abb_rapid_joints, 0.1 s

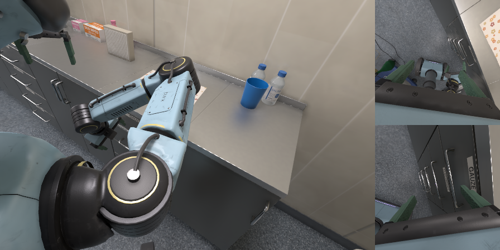R joints 96 27 -119 120 53 -81 55, 429 -133 114, 48 -20 -86, 61 -62 49, 110. L joints 116 4 -101 56 -64 97 -128, 516 16 386, 0 0 -100, 0 -100 0, 110. Torso joints 225. Camera -107 -254 656, 70 -24 -67, -22 -97 12
T_ROB_R: MoveAbsJ [96.4,26.6,-119.3,120.2,53.3,-80.7,55.2], vmax, fine, tool0;
T_ROB_R: g_MoveTo 109.5;
T_ROB_L: MoveAbsJ [116.1,3.6,-100.6,56.0,-63.6,97.4,-128.2], vmax, fine, tool0;
T_ROB_L: g_MoveTo 110.0;
Set_torso [225.5];

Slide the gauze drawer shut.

Stop;
